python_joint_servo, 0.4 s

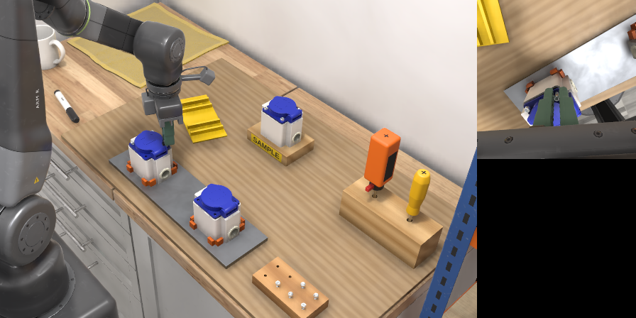R joints -21 25 104 0 51 46, 444 81 117, 0 0 -100, -42 -91 0, 7. Torso joints 486. Base. Camera -133 -793 991, 49 56 -67, 75 -66 1
arm.servo_j([-0.372, 0.442, 1.811, 0.006, 0.887, 0.798])
arm.gripper.move(0.007)
torso.move(0.486)
base.move(0.000, 0.000, 0.000)

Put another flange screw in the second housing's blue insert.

arm.servo_j([-0.377, 0.448, 1.816, 0.002, 0.878, 0.804])
arm.gripper.move(0.005)
